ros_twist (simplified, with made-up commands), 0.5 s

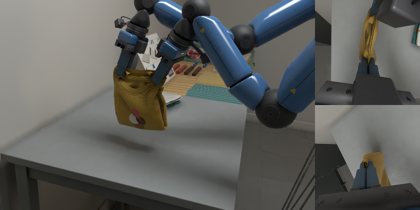R 698 61 245, 28 13 -95, -26 -95 -20, 7. L 569 85 245, 44 -8 -90, -17 -99 0, 8. Base. Camera 314 917 480, 27 -90 -34, -95 -31 6

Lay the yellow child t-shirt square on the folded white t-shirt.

right_twist: {linear: {x: 0.078, y: -0.017, z: 0.003}, angular: {x: -0.07, y: -0.02, z: -0.07}}
right_gripper: {position: 0.004}
left_twist: {linear: {x: 0.080, y: -0.013, z: 0.004}, angular: {x: 0.01, y: 0.09, z: -0.03}}
left_gripper: {position: 0.004}
cmd_vel: {linear: {x: 0.000, y: 0.000}, angular: {z: 0.000}}
